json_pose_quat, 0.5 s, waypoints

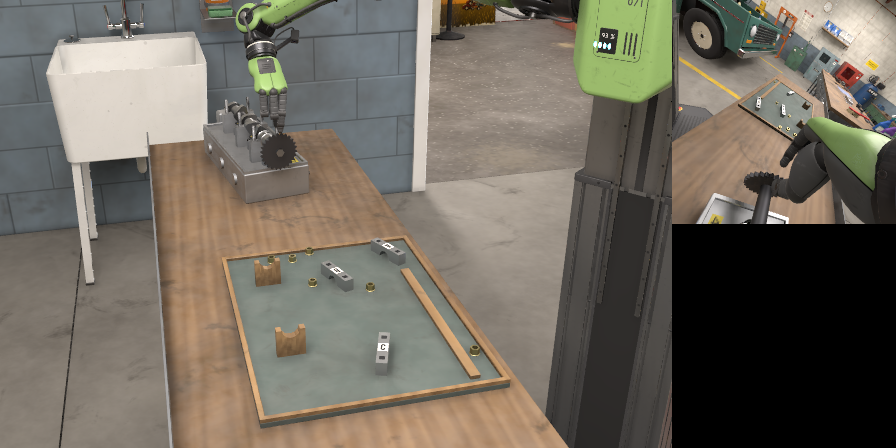R 269 -646 1040, -1 4 -100, 57 82 3, 10, tips 15 29 124, 15 64 125, 6 43 74, -10 40 66. Base. Camera 1363 519 1562, -66 -61 -43, -67 74 -1
{"arm": {"position": [0.269, -0.646, 1.040], "rotation": [0.010, -0.297, -0.955, -0.020], "gripper": 0.010, "thumb": [0.015, 0.029, 0.124], "index": [0.015, 0.064, 0.125], "middle": [0.006, 0.043, 0.074], "ring": [-0.010, 0.040, 0.066]}, "base": [0.000, 0.000, 0.000]}

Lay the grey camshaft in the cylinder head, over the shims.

{"arm": {"position": [0.268, -0.646, 1.013], "rotation": [-0.001, -0.298, -0.955, 0.003], "thumb": [0.015, 0.029, 0.125], "index": [0.015, 0.065, 0.126], "middle": [0.006, 0.043, 0.073], "ring": [-0.010, 0.040, 0.065]}}
